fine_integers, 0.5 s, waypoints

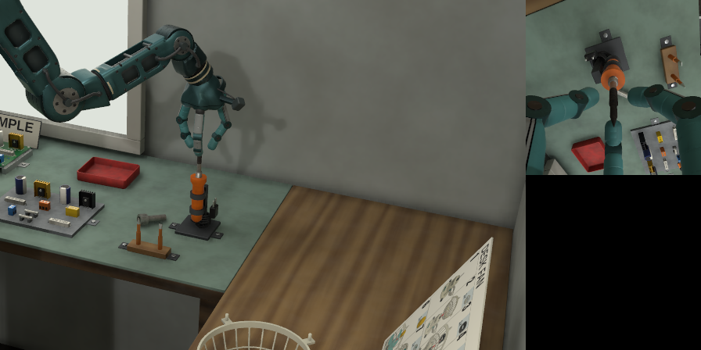R 533 -189 214, 0 0 -100, -84 55 1, 34, tips 0 -25 152, 22 13 152, -22 13 152. Camera -892 -1161 976, 78 45 -43, 53 -85 8
53274,-18874,21448,14952,-27606,-104,3353,0,-2498,15215,2180,1258,15220,-2170,1253,15232

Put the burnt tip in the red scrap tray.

53152,-18732,19869,14983,-27636,17,3409,0,-2522,15245,2232,1308,15256,-2239,1312,15278
